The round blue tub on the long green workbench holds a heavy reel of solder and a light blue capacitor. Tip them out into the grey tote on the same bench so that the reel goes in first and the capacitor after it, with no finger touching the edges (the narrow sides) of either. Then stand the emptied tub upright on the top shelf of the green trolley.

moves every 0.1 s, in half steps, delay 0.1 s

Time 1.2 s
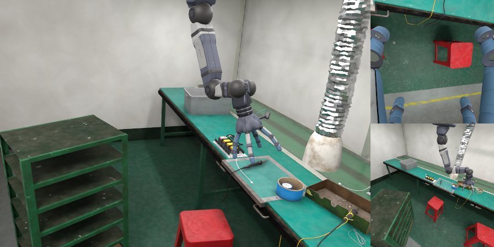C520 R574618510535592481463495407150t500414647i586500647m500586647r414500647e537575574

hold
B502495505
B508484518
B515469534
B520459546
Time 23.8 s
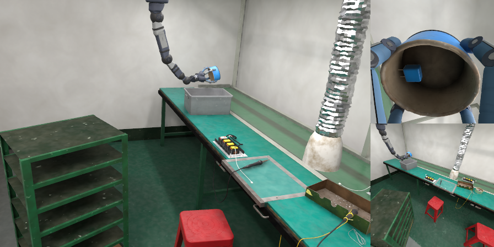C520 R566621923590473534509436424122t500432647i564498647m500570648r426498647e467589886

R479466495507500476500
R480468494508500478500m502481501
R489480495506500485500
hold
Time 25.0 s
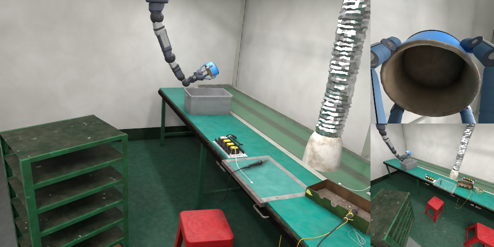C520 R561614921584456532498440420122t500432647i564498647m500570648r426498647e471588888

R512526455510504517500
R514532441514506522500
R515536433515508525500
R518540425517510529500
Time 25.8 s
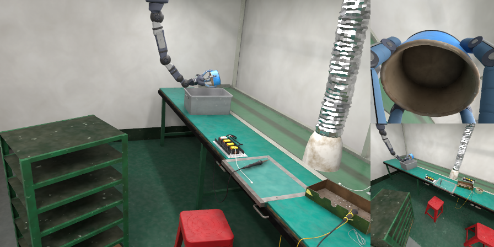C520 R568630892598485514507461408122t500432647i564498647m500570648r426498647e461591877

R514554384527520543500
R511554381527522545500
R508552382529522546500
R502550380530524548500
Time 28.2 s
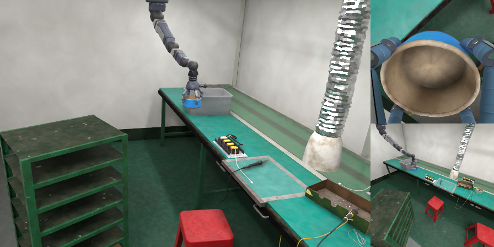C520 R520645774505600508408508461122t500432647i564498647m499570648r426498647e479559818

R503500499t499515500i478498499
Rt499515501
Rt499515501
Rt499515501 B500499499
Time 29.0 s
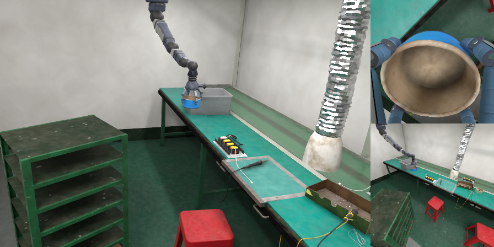C520 R517645768505600507407507463122t500432647i564498647m500570648r426498647e477560813

Rt499515501 B490468470
Rt499516500 B488461464
Rt499516500 B485456459
Rt499516500 B483450454
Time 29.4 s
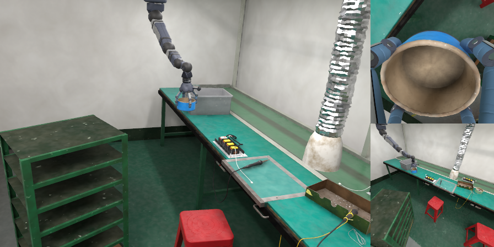C520 R506645749505600507404507472122t500432647i564498647m500570648r426498647e468559793

Rt499515501r524499502 B482446450
Rt499515501 B480441446
Rt499516501 B478438442
Rt499516500 B477435439
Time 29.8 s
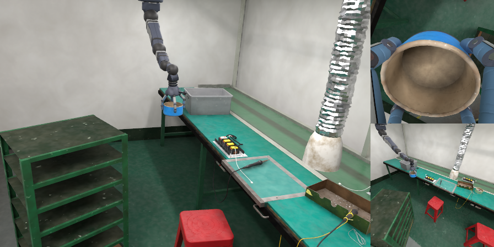C520 R480645716506600506401507486122t500432647i564498647m500570648r426498647e449559765

Rt499516500 B477434438
Rt499516500 B476432437
Rt499515501 B476431436
Rt499515501 B476431436
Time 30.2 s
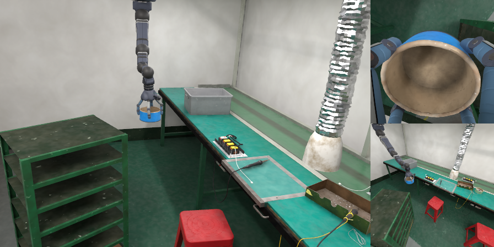C520 R443645682507600505400507505122t500433647i564499647m500570647r426499647e422559736

Rt499515501i479499500 B476433437
Rt499516500 B476434438
Rt499516500 B477436441
Rt498516500 B479440444
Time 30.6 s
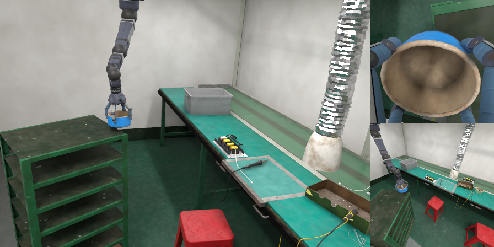C520 R401645656508600503403507524122t500433647i564498647m500570647r426499647e390559713

Rt499515500 B481444447
Rt498515500 B483448451
Rt498515500 B485453457
Rt498515501 B486459462
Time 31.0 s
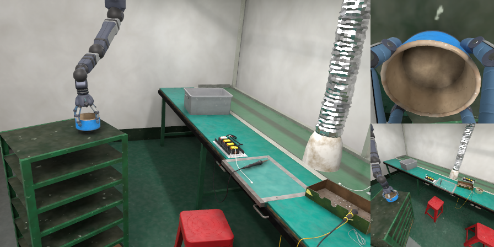C520 R362645640509600502408507538122t500433647i564499647m500570647r426499647e362559699

Rt498515501 B488465467
Rt498515501 B491471473
Rt498516500 B494478480
Rt498516500 B496485487
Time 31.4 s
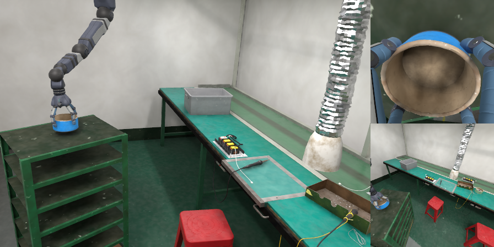C520 R339645634509600501412507547122t500433647i564499647m500570647r426499647e345559693

Rt498516500r525498502 B498492493
Rt498515500
Rt498515500
Rt498515501m499481501
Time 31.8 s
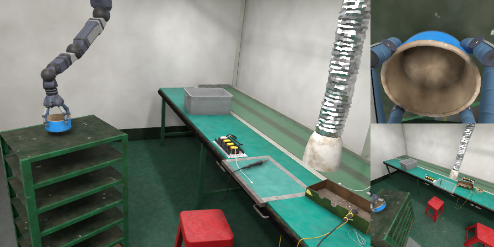C520 R334645633509600501413507548122t500433647i564499647m500570647r426499647e343559692

Rt498516501
Rt498516501
Rt498516500
Rt498516500
Rt498516500
Rt498515500
Rt498515500
Rt498515500
R500500500t498515500
R500502500t498515501
Rt498515501
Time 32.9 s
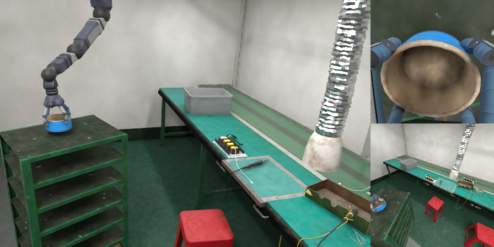C520 R334645633509600501413507548122t500433647i564499647m500571647r426499647e343559692

R500504500t498515501e500506500
R500504500t498516500e500508500
R500506500t498516500e500508500
R498506499t498516500i480499499e500506500
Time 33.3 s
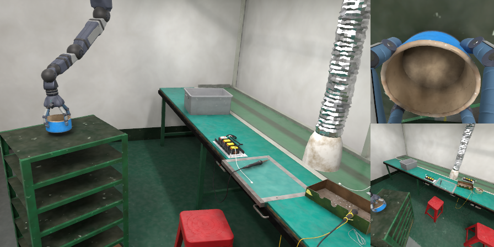C520 R334646633509600501413507548122t500433647i564499647m500571647r426499647e343561692

R500508500t498515500e500508500
R500506500t498515500e500508500
R500508500t498515501e500508500
R500508500t498515501e500510500
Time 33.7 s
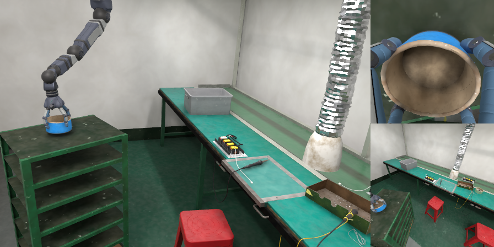C520 R334648633509600501413507548122t500433647i564499647m500571647r426499647e343562692

R500510500t498515501e500510500
R500510500t498516501i480499500e500510500
R500510500t498516500e500510500
R500510500t498516500e500510500
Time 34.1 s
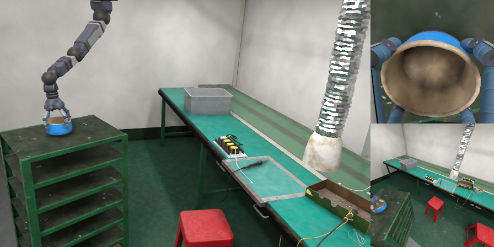C520 R334650633509600501413507548122t500433647i564499647m500571647r426499647e343565692

R500510500t498516501e500510500
R500510500t498515501e500510500
R500510500t498515501e500510500
R500510500t498515500e500510500
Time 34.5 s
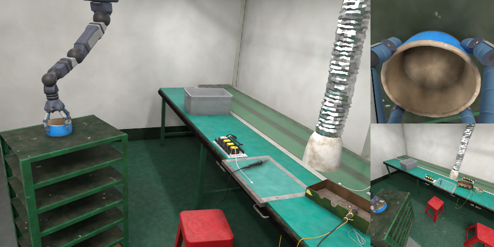C520 R334652633509600501413507548122t500433647i564499647m500571647r426499647e343567692

R500498500t498515500e500500500
Rt498515500r525499502e503498502
R500500500t498515500
Rt498515500
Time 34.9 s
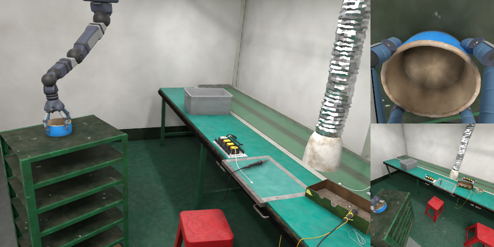C520 R334652633509600501413507548122t500433647i564499647m499571647r426499647e343566692

Rt498515500
R500500500t499511500i486499500m500486501r518499502
Rt500503500i496500500m500496500r505500501
Rt500499500i501500500m500501500r499500500
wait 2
Rt500499500i500500501m500500501r500500501
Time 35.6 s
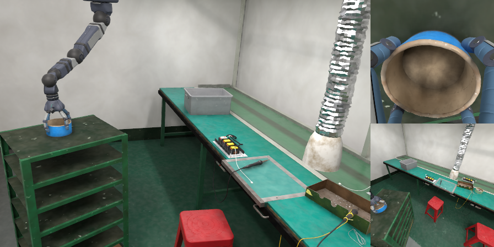C520 R334652633509600501413507548127t500430647i567499647m500574647r423499647e343566692

Rt500497500i503500500m500502500r497500500
Rt500491500i510500500m500507500r492500500
Rt500488500i515501500m500511500r492500500
Rt500489500i516501499
Rr498501500
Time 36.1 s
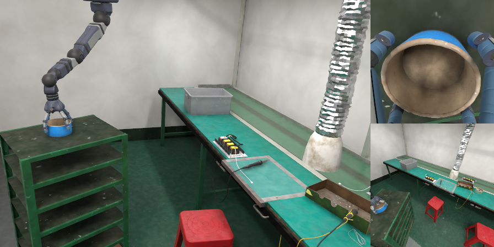C520 R334652633509600501413507548150t500418647i582500647m500584647r414499647e343566692

Rt500496500m500501500
hold
hold
R500500500500498500500
R500496500498494499500
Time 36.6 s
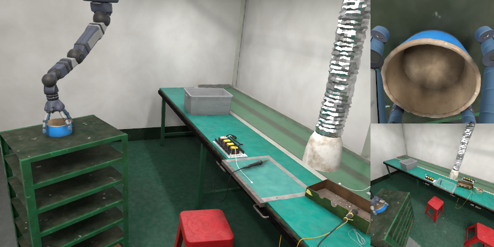C520 R334652633509600501412507547150t500414647i586500647m500585647r414500647e343566692

R503490499499488497500
R502488501499486497500
R501486498499484497500
R501488503498482496500
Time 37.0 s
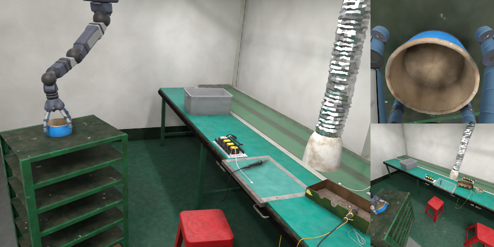C520 R334650633510599502408509537150t500414647i586500647m500585647r414500647e342565692

R500484500497482498500
R501484503497482498500
R500482500498480496500
R497480501498478496500
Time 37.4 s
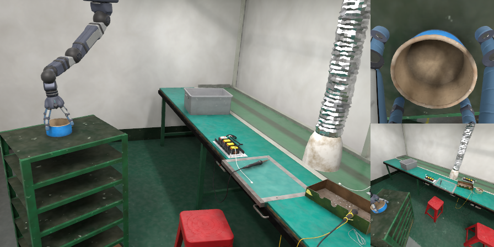C520 R335646633512599501404511525150t500414647i586500647m500585647r414500647e339564692

R498478499495478497500
R497476501495476497500
R495472497492474497500
R493464493489470498500
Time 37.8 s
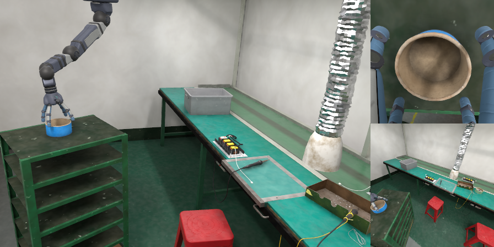C520 R334641633514599499401514507150t500414647i586500647m500585647r414500647e336562692

R491454489489470498500
R485436473487476501500
R482424459485480504500
R481416450485484507500
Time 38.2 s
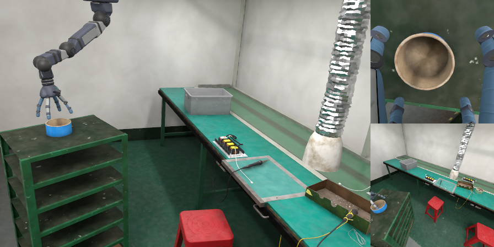C520 R331628627513599491402512486150t500414647i586500647m500585647r414500647e332555689

R483422454487488505500
R492452473492494504500
hold
R502500501500500500500
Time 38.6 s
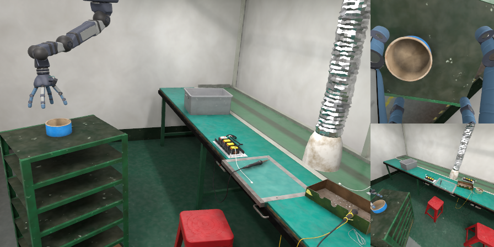C520 R329618621511598486402508480150t500414647i586500647m500585647r414500647e331548686

hold
hold
hold
hold
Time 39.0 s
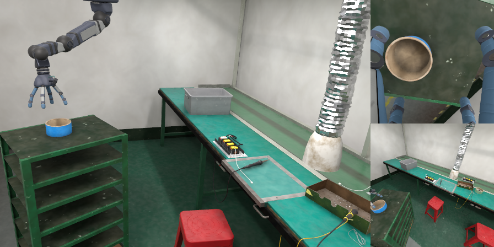C520 R329618621511598486402508480150t500414647i586500647m500585647r414500647e331549686

hold
hold
hold
hold
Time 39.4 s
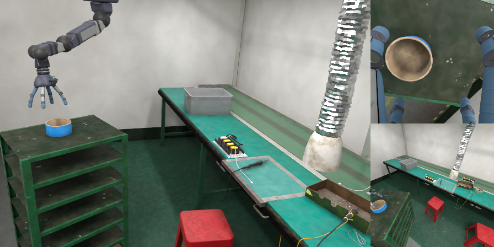C520 R329618621511598486402508480150t500414647i586500647m500585647r414500647e331549686

done
